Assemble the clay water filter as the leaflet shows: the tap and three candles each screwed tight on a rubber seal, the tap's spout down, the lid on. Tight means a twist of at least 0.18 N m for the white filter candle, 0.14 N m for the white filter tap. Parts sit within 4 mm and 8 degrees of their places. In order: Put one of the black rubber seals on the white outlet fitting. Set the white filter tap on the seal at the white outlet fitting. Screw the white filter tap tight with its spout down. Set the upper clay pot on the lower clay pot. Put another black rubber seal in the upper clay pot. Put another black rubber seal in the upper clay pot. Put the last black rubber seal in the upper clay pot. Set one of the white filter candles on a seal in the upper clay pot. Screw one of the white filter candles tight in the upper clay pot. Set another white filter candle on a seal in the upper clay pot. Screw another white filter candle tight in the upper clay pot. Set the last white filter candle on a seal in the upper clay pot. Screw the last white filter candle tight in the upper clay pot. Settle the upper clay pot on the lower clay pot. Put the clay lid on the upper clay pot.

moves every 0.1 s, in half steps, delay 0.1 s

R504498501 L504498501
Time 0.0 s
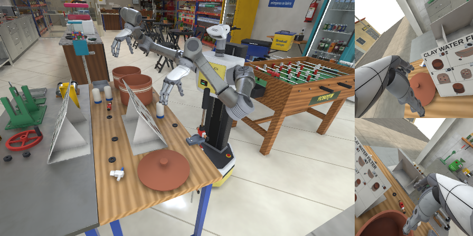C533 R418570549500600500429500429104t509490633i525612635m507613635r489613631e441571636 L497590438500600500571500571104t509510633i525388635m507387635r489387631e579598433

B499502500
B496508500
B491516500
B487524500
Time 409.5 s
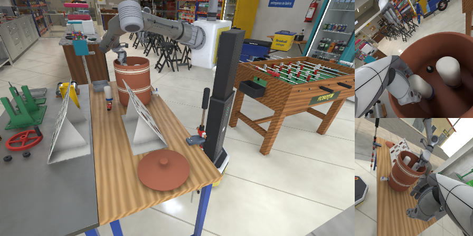C533 R433571660500600500469500405036t514525634i525577636m506577636r489543571e516543706 L410596566500600500495500400028t514480634i516420635m507452574r489456565e451513476

L504496499500504500500t502474494m500500497r500499497e491494512
L504496499500524500500t502474494m500500497
L504496499500556500500t502474494m500500497r500499498
L504498499500582500500t502475494m500499497
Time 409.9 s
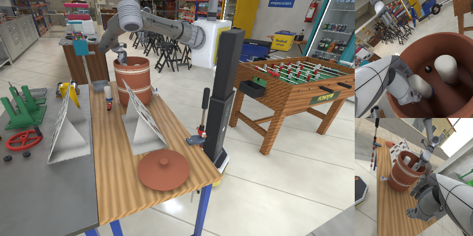C533 R433571660500600500469500405036t514525634i525577636m506577636r489543571e516543706 L410596566500600500482500402028t514480634i516419635m507452570r489455562e450512477

L502498499498596501500t502475494r500499499
L502498499498602501500t501475494r499498499
L502498499498604501500t501475494e442510592
L502496499497604499500t501476494
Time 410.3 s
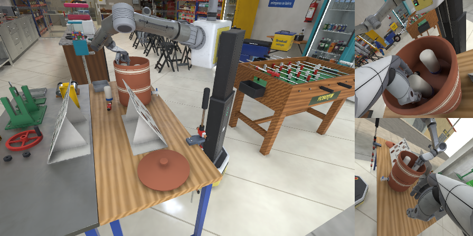C533 R433571660500600500469500405036t514525634i525577636m506577636r489543571e516543706 L410596566499600501421500438028t514479634i515419635m507451567r489454560e440515489

L502496499497604499500t501475494
L502498499498602501500t501475494
L503498501497602503500t501475494e471494583
L503496501496604501500t501475494
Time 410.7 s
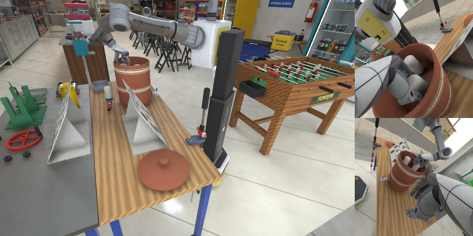C533 R432571660500600500470500405036t514525634i525577636m506577636r489543571e516543706 L410596566500600502401500511028t514480634i515419635m507451567r488453560e431517505

L501496502496604501500t501475494
L501498502498602501500t501475494
L503496501499602503500t501475494e496476542
L503496501499604503500t501475494
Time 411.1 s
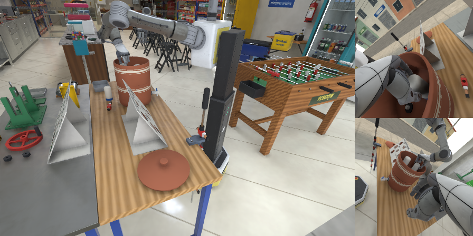C533 R433571660500600500470500405036t514525634i525577636m506577636r489543571e516543705 L410596566501600501437500578028t514480634i515419635m507451567r488453560e429514517

L503498501499604503500t500475494
L503496501499602503500t500475494
L503496503499602503500t500475494e511472494
L503496503499596503500t500475494
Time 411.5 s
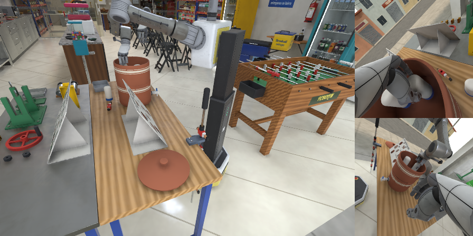C533 R433571660500600500470500405036t514525634i525577636m506577636r489543571e516543705 L409596566501600500510500599028t514480634i515419635m507451567r488453560e430508518

L503496503500582500500t500475494
L503496503500568500500t500475494
L503496501500554500500t500475494
L503496503501546502500t500475494
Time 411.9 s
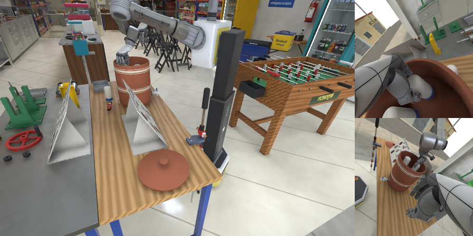C533 R433571660500600500470500405036t514525634i525577636m506577636r489543571e516543705 L409596566501600500564500577028t514480634i515419635m507451567r488453560e433504512

L505496502501544502500t500475494e512494474
L504496501500540500500t500475494
L504496501500534500500t500475494
L504496501502522499500t500475494
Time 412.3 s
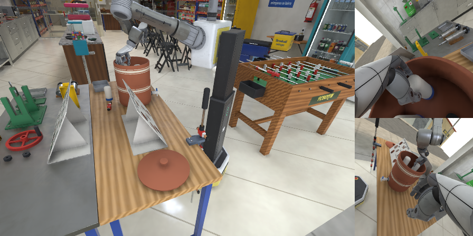C533 R433571660500600500469500405036t514525634i525577636m506577636r489543571e516543705 L410596566500600499584500554028t514480634i515419635m507451567r488453560e436502506

L503496501502510499500t499475494i505528493
L503496503t499475494
Lt499475494
Lt499475494
Lt499487498i502514498
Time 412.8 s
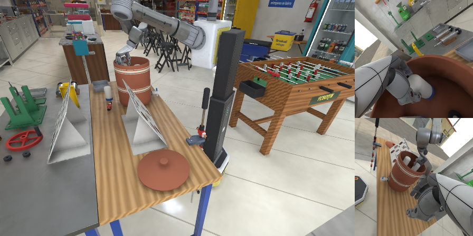C533 R433571660500600500470500405036t514525634i525577636m506577636r489543571e516543705 L410596566501600500587500549028t514480634i515419635m507451567r488453560e437502503

Lt500501500i500501500
Li500499500
Lt500501500
Li500500499
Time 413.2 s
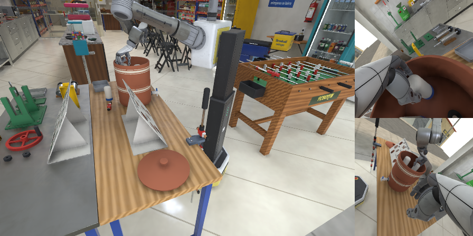C533 R433571660500600500469500405036t514525634i525577636m506577636r489543571e516543706 L410596566501600500588500548031t513481634i514417636m507451567r488453560e437502503

Lt500501500
Lt499505500i500496500m500500501
Li501495501m500501506r500502505
Lm500502508r500501505
Lt500501500i502499500m500502508r500501506
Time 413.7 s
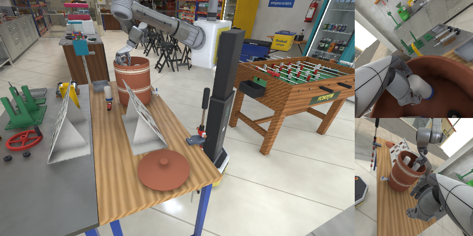C533 R433571660500600500469500405036t514525634i525577636m506577636r489543571e516543706 L410596566501600500588499548036t513485634i515413635m507452569r488453561e437502503

Lm500500506r501501506
Lm500500505
Lr501502504
Lr500501502
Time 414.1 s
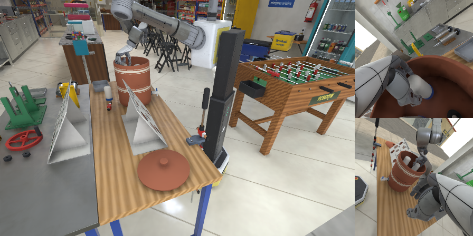C533 R433571660500600500469500405036t514525634i525577636m506577636r489543571e516543705 L410596566501600500588499548037t513486634i516412635m507453578r489455569e437502503

L503496501
L503492501
L504482501
L504466501
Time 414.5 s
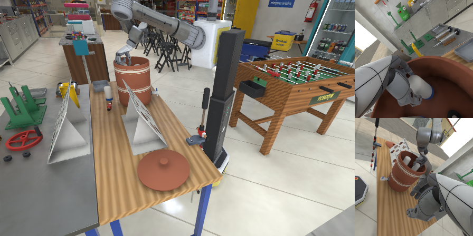C533 R433571660500600500470500405036t514525634i525577636m506577636r489543571e516543705 L410595566501600500588499548037t513486634i517412635m507453580r489456571e437502503

L503450501
L502436499e516476490
L504426499
L504420501
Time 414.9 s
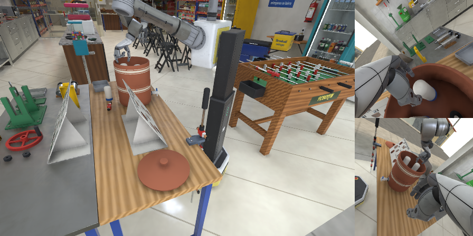C533 R433571660500600500469500405036t514525634i525577636m506577636r489543571e516543706 L409583566501600500588499548037t513486634i517412635m507453580r489456571e440499500

L503428501
L503448501
L503470501
L503484501
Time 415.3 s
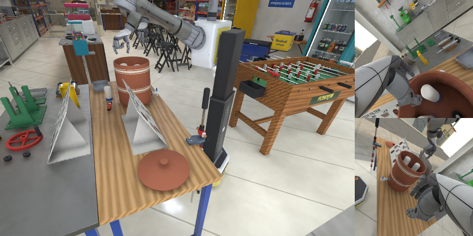C533 R433571660500600500469500405036t514525634i525577636m506577636r489543571e516543705 L410570566501600500588499548037t513486634i517412635m507453580r489456571e444495496

L503492501
hold
hold
hold
L504498501500494500500t499505500i499495500
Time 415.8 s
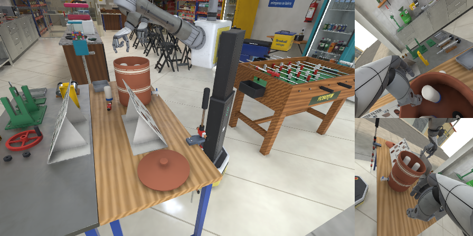C533 R433571660500600500469500405036t514525634i525577636m506577636r489543571e516543705 L409569566501600500588499548037t513486634i517412635m507453580r489456571e445494495

L503498501498486501500
L503498501498472501500i500496500
L501500502500458500500e482492545
L499500503500446500500
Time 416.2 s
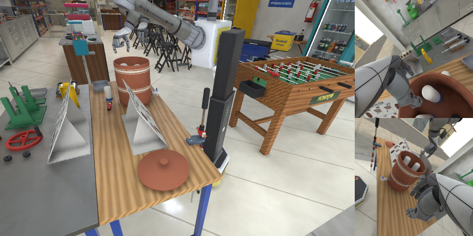C533 R433571660500600500469500405036t514525634i525577636m506577636r489543571e516543705 L409569566501600500579499561044t512491634i516407635m507453580r489456571e443494499

L499498503500436500500
L499498503500434500500
L496500501498434501500
L496500501498434501500e481504552
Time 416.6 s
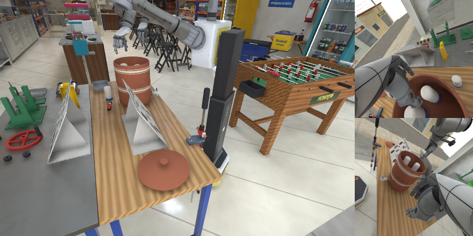C533 R433571660500600500469500405036t514525634i525577636m506577636r489543571e516543705 L408569566500600501542499591044t512491634i516407635m507453580r489456571e439494509

L496500501500434500500e489492551
L494498502500434500500
L492500503500434500500
L489502504500434500500e483518534
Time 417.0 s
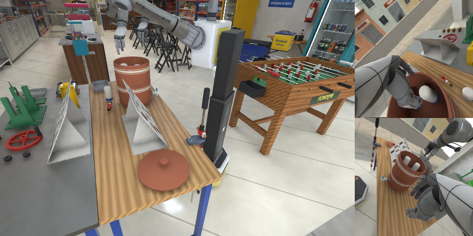C533 R433571660500600500469500405036t514525634i525577636m506577636r489543571e516543705 L406570567500600500492500600044t512491634i516407635m507453580r489456571e436493517

L486502503500434500500e485518529
L486502503500434500500e485522523
L487502505502434499500
L485502505502434499500
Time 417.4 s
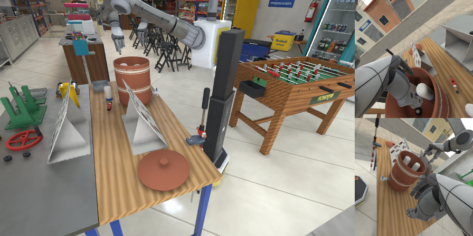C533 R432571660500600500469500405036t514525634i525577636m506577636r489543571e516543706 L403571568500600500444500583044t512491634i516407635m507453580r489456571e433497522

L482504504500434500500
L479504506500434500500
L477504506500434500500
L475504507501434502500
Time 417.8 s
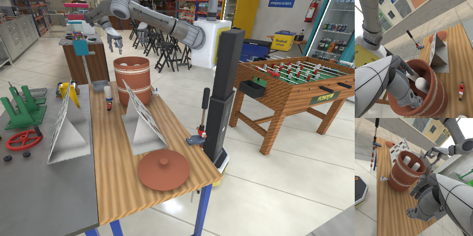C533 R433571660500600500469500405036t514525634i525577636m506577636r489543571e516543706 L398572569501600500411501545044t512491634i516407635m507453580r489456571e431503522

L472504506501434502500
L470506507503434501500
L469506507503434501500
L465506509501434502500
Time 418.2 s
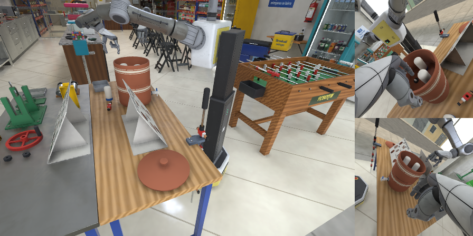C533 R433571660500600500469500405036t514525634i525577636m506577636r489543571e516543706 L391573570501600500400501496044t512491634i516407635m507453580r489456571e429508521

L464508511501434502500
L460508513503434501500
L457512511503434501500
L455522510501436502500
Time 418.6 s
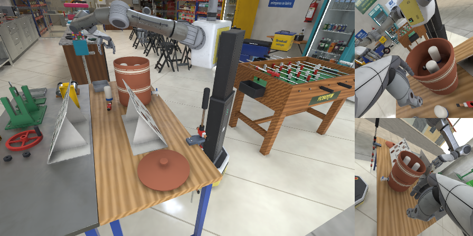C533 R433571660500600500469500405036t514525634i525577636m506577636r489543571e516543706 L381575573501600500415501448044t512491634i516407635m507453580r489456571e428513518

L457536511501438502500e496524495
L467560510501448504500e493528494
L477580506501458504500e495536491
L489598504501470504500
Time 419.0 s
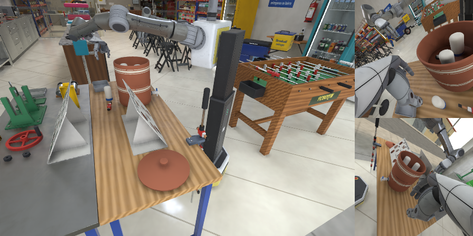C533 R433571660500600500469500405036t514525634i525577636m506577636r489543571e516543706 L372586575502600500444501417044t512491634i516407635m507453580r489456571e428518516

L496610501501480504500
L503612501501484504500
L504604501501486504500
L506590500501490504500
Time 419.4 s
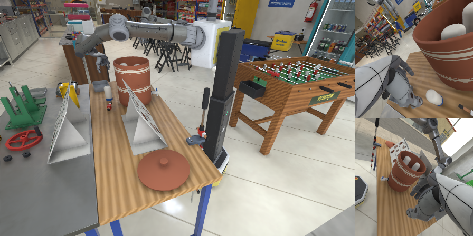C533 R432571660500600500469500405036t514525634i525577636m506577636r489543571e516543706 L370610575501600500459501409044t512491634i516407635m507453580r489456571e426529514

L507574502501492502500
L507550502501494502500
L506530500
L504514501
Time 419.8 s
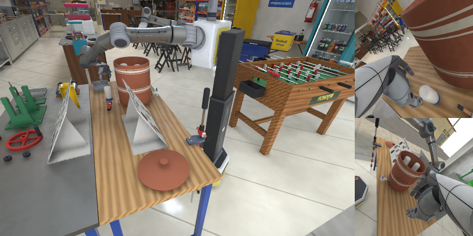C533 R433571660500600500469500405036t514525634i525577636m506577636r489543571e516543706 L371624575501600501464501407044t512491634i516407635m507453580r489456571e426538514

L504504501
hold
hold
hold
L503506501
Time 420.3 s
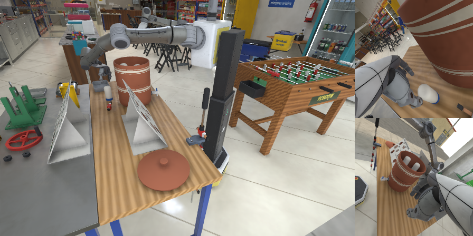C533 R433571660500600500469500405036t514525634i525577636m506577636r489543571e516543706 L371626575501600501464501407044t512491634i516407635m507453580r489456571e426539514

L502518499
L501534497498498501500
L499544498
L499548498499500503500
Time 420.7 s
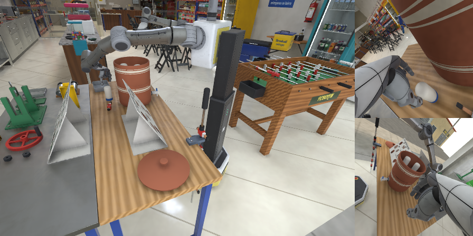C533 R433571660500600500469500405036t514525634i525577636m506577636r489543571e516543706 L370631575501600500465500406044t512491634i516407635m507453580r489456571e426542515

L502548499499500503500
L504540499
L504530501
L504520499
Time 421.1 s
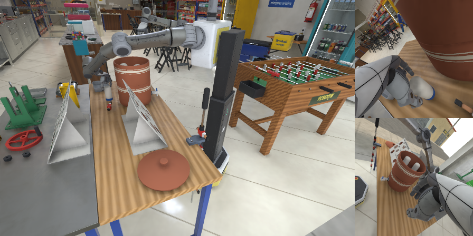C533 R433571660500600500469500405036t514525634i525577636m506577636r489543571e516543706 L370642575500600500465500406044t512491634i516407635m507453580r489456571e425550518

L504512501
hold
hold
L504496499
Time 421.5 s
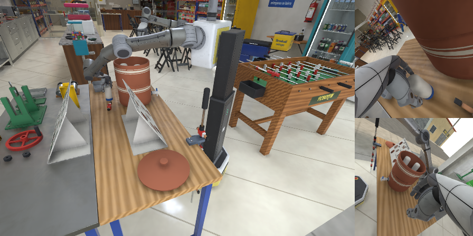C533 R433571660500600500469500405036t514525634i525577636m506577636r489543571e516543706 L370644575500600500465500406044t512491634i516407635m507453580r489456571e426553519

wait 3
Lt500498500i500503500
Lt501497500i500505500
hold
Lt501497500i500505500
Li500505500
Lt501498500i500505500
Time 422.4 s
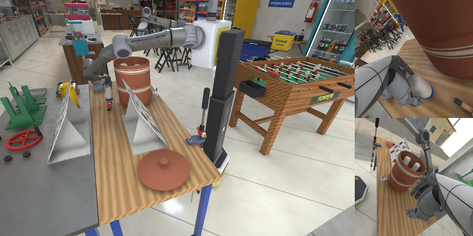C533 R433571660500600500469500405036t514525634i525577636m506577636r489543571e516543706 L370644574500600500465500406039t512488634i516412635m507453580r489456571e426553519

Lt501498500i500505500
Lt501498500i500501500
hold
Lt501497500i500499500
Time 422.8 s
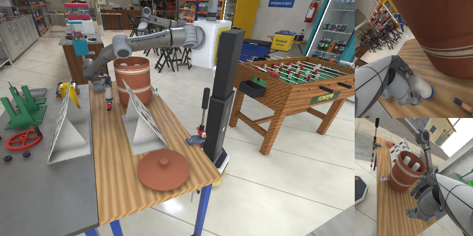C533 R433571660500600500469500405036t514525634i525577636m506577636r489543571e516543706 L370644575500600500465500406034t513486634i516417636m507453580r489456571e426553519

hold
Lt501497500
Lt501496500
hold
Lt501497500
Lt500498500i500504500
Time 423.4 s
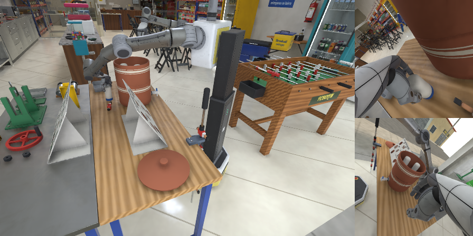C533 R433571660500600500470500405036t514525634i525577636m506577636r489543571e516543706 L370644574500600500465500406029t513481634i516416636m507453580r489456571e426553519

Lt500488498i501514498m500500498r500500498
Lt501479495i502524495m500500496r500500497
Lt502475494i503526494r500500497
Lt502474494i503527494m500500497r500500497
Lt502475494m500500497r500500497
Lt502474494m500500497r500500497
